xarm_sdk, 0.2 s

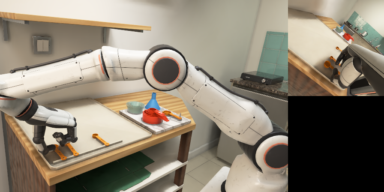R 610 300 904, 0 -13 -99, -2 -99 13, 5, tips 25 48 154, 26 85 157, 9 61 105, -14 57 94, -31 56 85. Base. Camera -15 648 1328, 60 -75 -30, -76 -64 9
arm.set_servo_cartesian([610.5, 300.1, 904.1, 172.6, -0.2, -0.9])
arm.set_gripper_position(28)
arm.move_thumb(24.6, 47.5, 154.2)
arm.move_index(25.6, 85.4, 157.0)
arm.move_middle(9.2, 61.3, 105.0)
arm.move_ring(-14.1, 57.0, 94.0)
arm.move_little(-30.6, 55.5, 84.8)
base.move(0.0, 0.0, 0.0)

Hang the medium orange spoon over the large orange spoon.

arm.set_servo_cartesian([611.8, 299.9, 891.4, 172.3, -0.2, -0.9])
arm.move_thumb(24.7, 47.6, 154.2)
arm.move_index(25.5, 85.3, 157.0)
arm.move_middle(9.2, 61.4, 105.2)
arm.move_ring(-14.2, 57.1, 94.1)
arm.move_little(-30.0, 55.4, 84.8)
base.move(0.0, 0.1, 0.0)
